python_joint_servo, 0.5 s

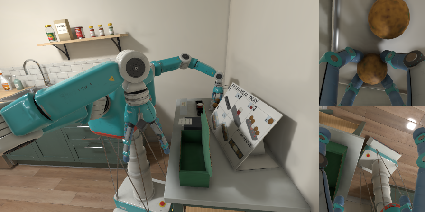R joints 72 99 -42 118 115 -105 -122, 337 -403 310, 0 0 -100, -97 25 0, 126, tips 0 -73 123, 72 0 123, 0 72 123, -72 0 123. L joints 78 71 -104 61 -66 62 -35, 509 554 27, 0 1 -100, 83 -55 -1, 35, tips 0 24 123, 24 0 123, 0 -24 123, -25 0 123. Torso joints 418. Base. Camera 529 -718 584, -36 83 -42, 93 35 -11
right.servo_j([1.260, 1.724, -0.738, 2.052, 2.011, -1.839, -2.137])
right.gripper.move(0.126)
right.move_thumb(0.000, -0.073, 0.123)
right.move_index(0.072, 0.000, 0.123)
right.move_middle(0.000, 0.072, 0.123)
right.move_ring(-0.072, 0.000, 0.123)
left.servo_j([1.353, 1.239, -1.822, 1.059, -1.147, 1.091, -0.608])
left.gripper.move(0.035)
left.move_thumb(0.000, 0.024, 0.123)
left.move_index(0.024, 0.000, 0.123)
left.move_middle(0.000, -0.024, 0.123)
left.move_ring(-0.025, 0.000, 0.123)
torso.move(0.418)
base.move(0.000, 0.000, 0.000)

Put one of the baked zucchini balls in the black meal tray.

right.servo_j([1.260, 1.725, -0.738, 2.053, 2.012, -1.839, -2.137])
left.servo_j([1.400, 1.290, -1.821, 1.122, -1.165, 1.125, -0.582])
left.gripper.move(0.019)
left.move_thumb(0.000, 0.019, 0.121)
left.move_index(0.015, 0.000, 0.120)
left.move_middle(0.000, -0.014, 0.120)
left.move_ring(-0.017, 0.000, 0.121)
